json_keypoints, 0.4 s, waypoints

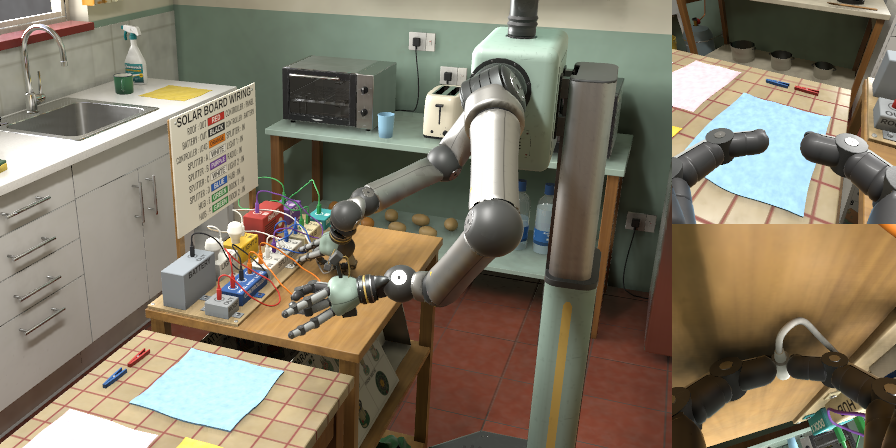R 508 -34 10, 32 -44 -84, 95 19 26, 6, tips 0 -14 129, 23 93 137, 0 9 131, -23 92 138. L 427 458 158, 94 26 -21, 27 -96 -1, 20, tips 0 20 129, 23 -100 131, 0 -18 131, -23 -102 129. Base. Camera -149 1865 947, 30 -88 -37, -95 -32 1
{"right": {"points": [469.6, 18.8, 110.8, 495.6, -36.6, 6.8, 520.2, -31.8, 13.6], "thumb": [0.0, -14.2, 128.7], "index": [23.0, 92.5, 137.3], "middle": [0.0, 9.5, 130.5], "ring": [-23.0, 91.8, 138.0]}, "left": {"points": [313.7, 426.3, 184.1, 431.9, 438.5, 158.1, 421.4, 476.8, 158.5], "thumb": [0.0, 20.0, 128.6], "index": [23.0, -100.3, 131.3], "middle": [0.0, -17.5, 130.7], "ring": [-23.0, -102.4, 128.9]}, "base": [0.0, 0.0, 0.000]}

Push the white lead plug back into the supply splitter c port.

{"right": {"points": [468.8, 18.6, 127.5, 497.8, -36.3, 24.3, 516.7, -32.6, 29.6], "thumb": [0.0, -11.7, 127.3], "index": [23.0, 95.6, 135.5], "middle": [0.0, 5.9, 128.5], "ring": [-23.0, 95.9, 135.0]}, "left": {"points": [313.1, 426.3, 184.3, 431.3, 438.5, 158.0, 420.6, 477.2, 158.3], "thumb": [0.0, 20.2, 129.5], "index": [23.0, -102.2, 129.3], "middle": [0.0, -17.6, 130.8], "ring": [-23.0, -103.3, 128.4]}, "base": [-0.1, 0.2, 0.000]}
